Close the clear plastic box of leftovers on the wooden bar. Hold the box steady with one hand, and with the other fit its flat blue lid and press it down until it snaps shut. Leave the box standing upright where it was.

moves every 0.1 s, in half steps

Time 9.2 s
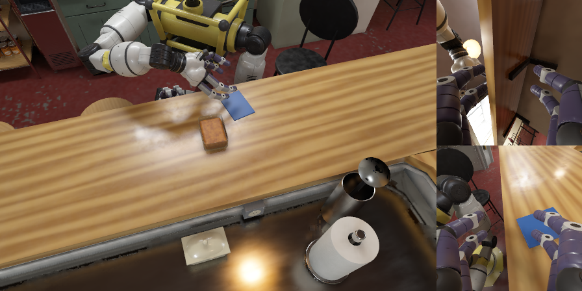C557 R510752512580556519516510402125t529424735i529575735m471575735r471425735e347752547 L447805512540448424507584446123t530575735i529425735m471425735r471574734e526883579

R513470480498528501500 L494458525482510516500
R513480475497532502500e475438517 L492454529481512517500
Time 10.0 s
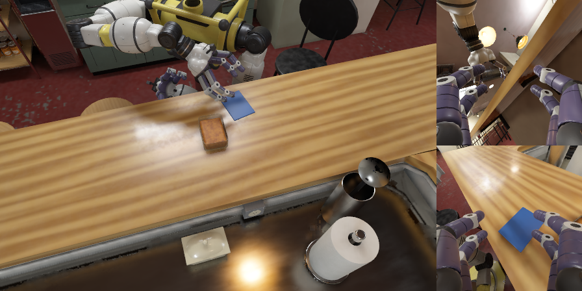C557 R517747500577559476465508407125t529425735i529575735m471576735r471425735e342721555 L445785527541439432471562427123t530575735i529425735m471425735r471574734e519879568

R513498477495536504500e521390534 L504462528481514517500
R515498481495536504500e534388534 L507460525482512519500
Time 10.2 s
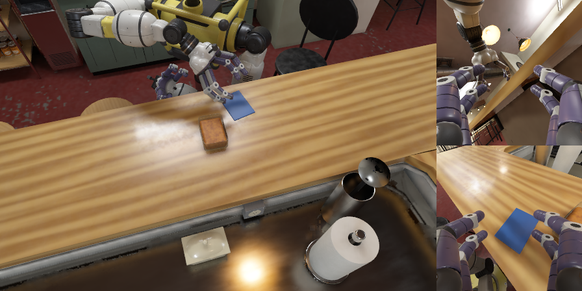C557 R519747497572560465452506412125t529425735i529575735m471576735r471425735e344710558 L445781530541438434463555425123t530575735i529425735m471425735r471574734e518878565

R515498481495536504500e546396533 L507460522483512518500e484492489
R516500478495536504500e557406532 L507462519483514518500e488500514
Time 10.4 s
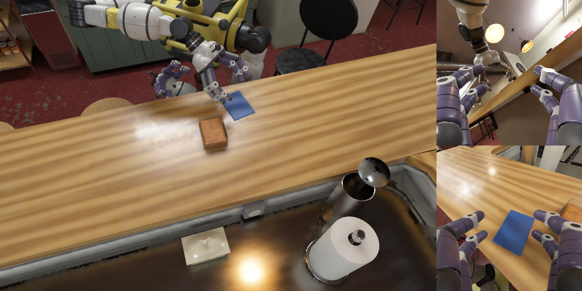C557 R520747494566560455441505420125t529425735i529575735m471576735r471425735e349699561 L446776533542437435455547424123t530575735i529425735m471425735r471574734e516877564

R517502477495534504500e566418527 L511464517483514518500e489500509
R519504475495536504500 L513464513485512517500
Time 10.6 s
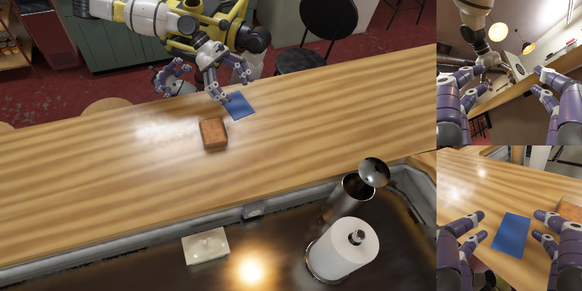C557 R522747491559561447431504428125t529425735i529575735m471576735r471425735e356691564 L447772535543436436447539425123t530575735i529425735m471425735r471574734e515877565

R519506473495536504500 L512466509488512514500
R521506471495536504500 L511470504490510513500
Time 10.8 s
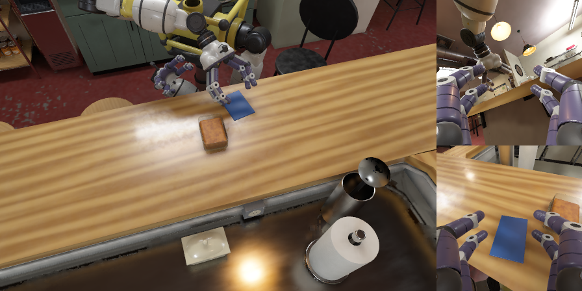C557 R523748487551561439422503437125t529425735i529575735m471576735r471425735e364685566 L449769536544436437442533426123t530575735i529425735m471425735r471574734e513876563

R521508471495534504500 L507478502493506510500
R518510474495530504500 L506484501495504506500
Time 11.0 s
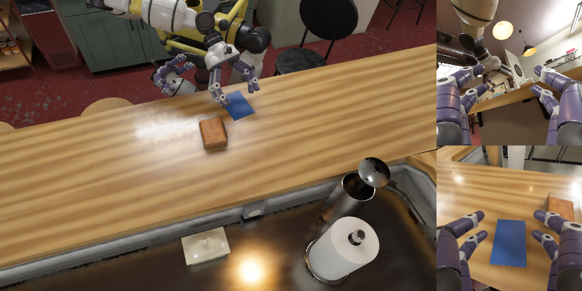C557 R525749484543561433415502447125t529425735i529575735m471576735r471425735e374681566 L449767536545437437439529426123t530575735i529425735m471425735r471574734e512875561

R513512480495518504500 L506490501496504505500
R507512487497510502500 L502494499
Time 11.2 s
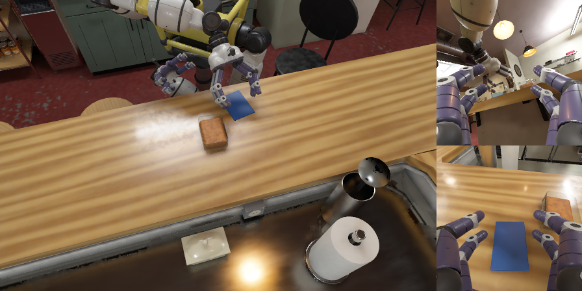C557 R526751482538561430412500452125t529425735i529575735m471576735r471425735e380679567 L450766536545437437437527427123t530575735i529425735m471425735r471574734e512875560

R502508493 L499498498
hold
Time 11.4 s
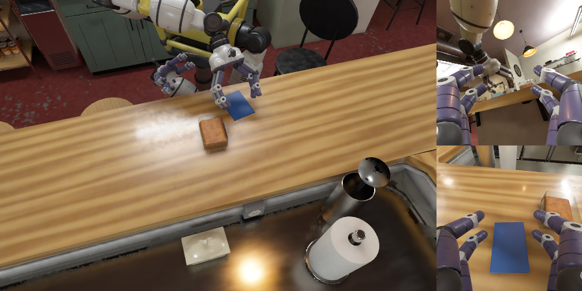C557 R527751481537561430411500453125t529425735i529575735m471576735r471425735e382679566 L450765536545437437437527427123t530575735i529425735m471425735r471574734e511875560

hold
hold
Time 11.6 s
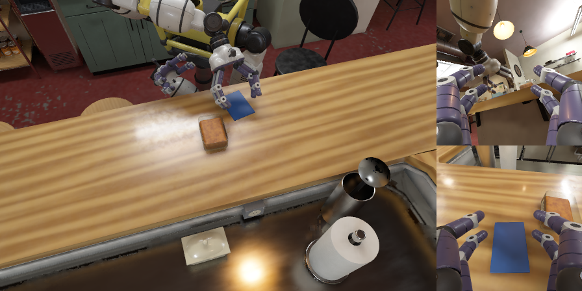C557 R527751481537561430412500453125t529425735i529575735m471576735r471425735e382679566 L450765536545437437438527427123t530575735i529425735m471425735r471574734e512875560

R500516500t500503500i500497500m500497500r500503500
R502530499t500511500i500489500m500488500r500511500e504506495
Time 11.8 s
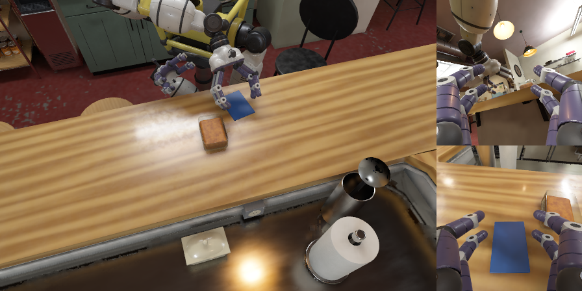C557 R527753481537561430412500453122t529426735i529574735m471575735r471426735e382679566 L450765536545436438438527427123t530575735i529425735m471425735r471574734e512875560

R503538498t500511500i500489500r500511500e505508494
R502536499t500511500i500488500m500488500r500512500e504510492
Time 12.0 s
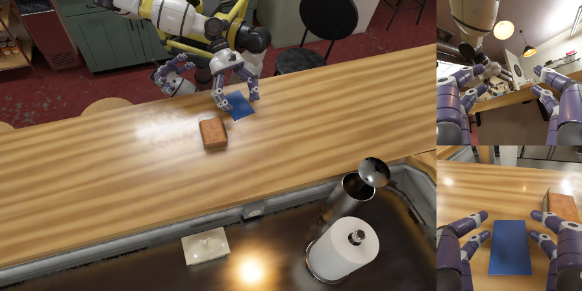C557 R527757481537560430412500453105t529435735i529566735m471566735r471434735e383680565 L450765536545437438438527427123t530575735i529425735m471425735r471574734e512875560

R500528500t500511500i500488500m500488500r500512500
R499518498t500512500i500488500m500488500r500512500
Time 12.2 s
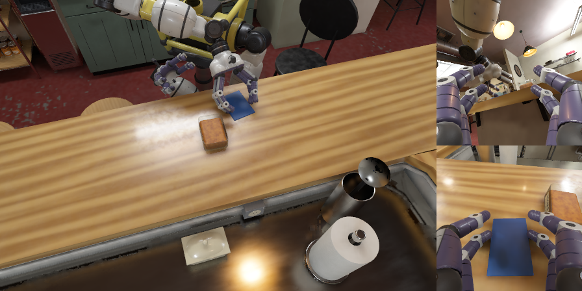C557 R527759481537560429412500453091t529442735i529558735m471562735r471439735e383681564 L450765536545437437438527427123t530575735i529425735m471425735r471574734e512875560

R498510501500500500500t500500499i500499500m500498500r500502500
Rt500499499i500498499m500494499r500507499
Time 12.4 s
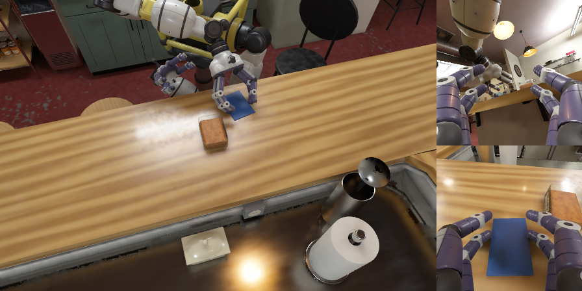C557 R527759481538560429412500453087t529443735i529556735m471561735r471438735e383682564 L450765536545436437438527427123t530575735i529425735m471425735r471574734e512875560

Rt500498499i500499499m500493499
Rr500508499
Rt500504500i500496499m500490499r500511499
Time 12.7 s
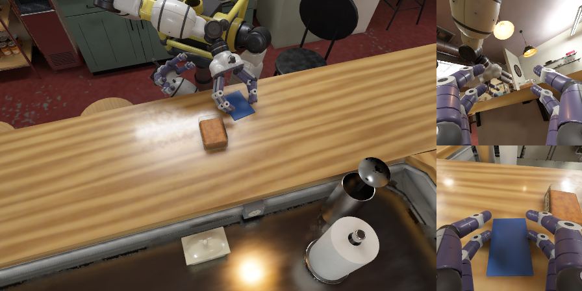C557 R527759481538560429412500453086t529443734i529555734m471561734r471438735e383682564 L450765536545436438438527427123t530575735i529425735m471425735r471574734e512875560

Ri500496500
Rt500504500i500496500r500511499
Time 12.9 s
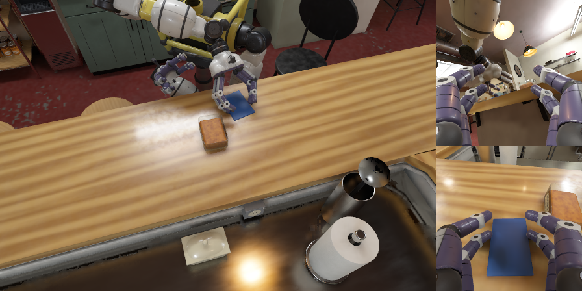C557 R527759481538560429412500453081t529446734i529552734m471561734r471439735e383682564 L450765536545436438438527427123t530575735i529425735m471425735r471574734e512875560

Rt500503500i500497500m500489499r500512499
hold
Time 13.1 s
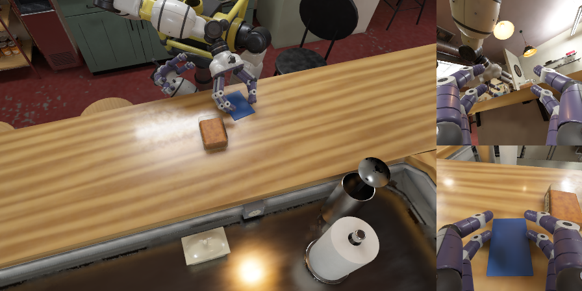C557 R527759481538560429412500453076t529448734i529550734m471561734r471439735e383682564 L450765536545436438438527427123t530575735i529425735m471425735r471574734e512875560

hold
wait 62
R500502500 L508494497498502504500
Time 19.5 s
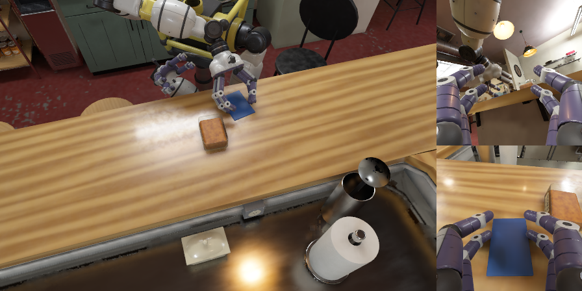C557 R527759481538560429412500453076t529448734i529550734m471561734r471439735e383682564 L450765536545436438437527427123t530575735i529425735m471425735r471574734e512875560

R500496500 L518488494497504510500
R500490500t500502500i500497500m500487499r500514499 L530478487495504514500
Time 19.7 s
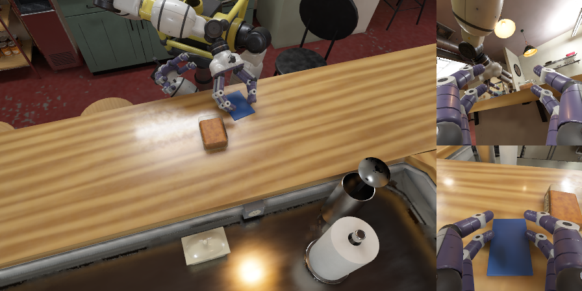C557 R527759481537560429412500453076t529449734i529550734m471556734r471445734e383681565 L453764535547438438435523428123t530575735i529425735m471425735r471574734e511875559

R500484500t500504499i500494499m500489499r500511499 L539472482493506518500
R499468498t500505499i500494499m500488499r500512499 L550466474493508523500
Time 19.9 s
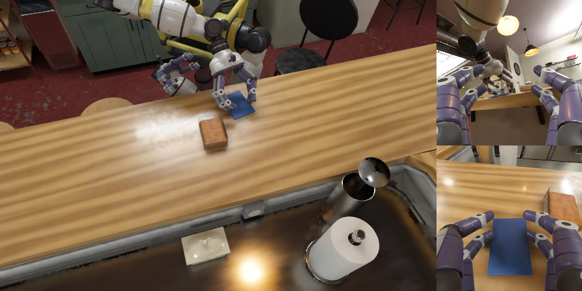C557 R527757481537560429412500453069t529451734i529546733m471556734r471445735e383681565 L458760532550440438431517429123t530575735i529425735m471425735r471574734e511874556

R498450497t500504499i500495499m500486498r500513498 L557464469495508526500e496496495
R494426489500504500500t500503500i500496500m500485498r500515498 L565462457495508529500e495502514
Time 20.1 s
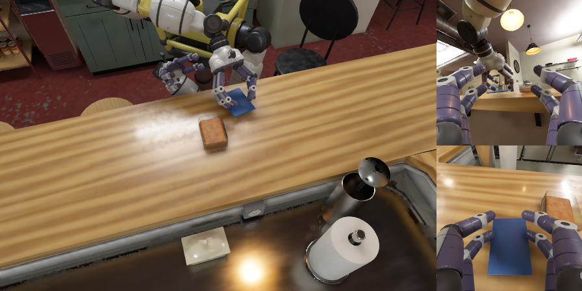C557 R526750480537560429411500454064t529454733i529543733m471556734r471445735e382679566 L464756529554444437428508431123t530575735i529425735m471425735r471574734e511873554

R490412480503508500500t500496501i500507502m500494500r500505500 L571462448496510531500e493498498
R479420463504510502500m500493500r500506500 L569466442499510528500e493490475
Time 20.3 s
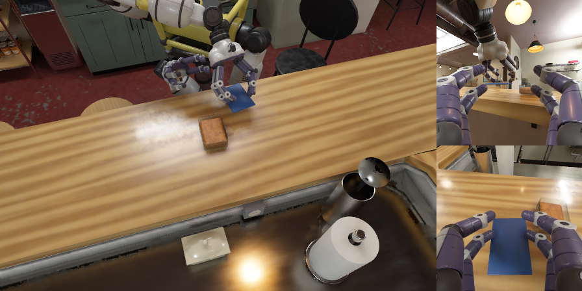C557 R525741478535561429410500456069t529452734i529546734m471555735r471444735e382677568 L472752522558449436425498434123t530575735i529425735m471425735r471574734e510873554

R467428444503514500500m500493500r500507499 L565470437502510526500e491486472
R457452432503514500500m500492499r500508499 L558476435507510525500
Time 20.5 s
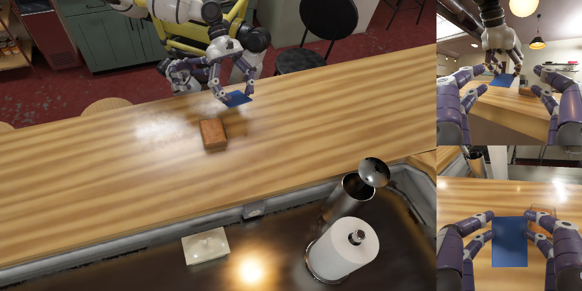C557 R521734471531562428408500461075t529450734i529550735m471555735r471444735e383675569 L480749515560456433423491437123t530575735i529425735m471425735r471574734e509871550

R454472424501514502500m500491499r500509499 L551480435512512521500
R451490417500516500500m500490499r500510499 L543482434515512519500
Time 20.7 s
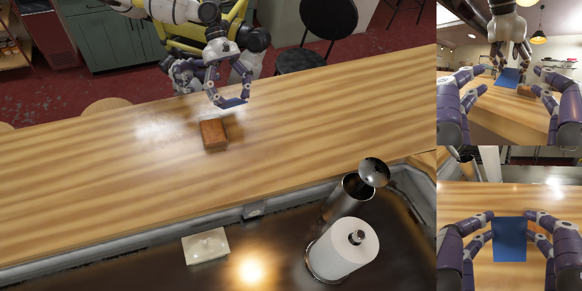C557 R515731463527564428406500466075t529450734i529550735m471555735r471445735e383677568 L485748508561464429422487439123t530575735i529425735m471425735r471574734e507870549

R450498415500516500500m500489499r500511499 L538486435518514517500
R447504415498514501500r500512498e506514488 L528490435520516513500
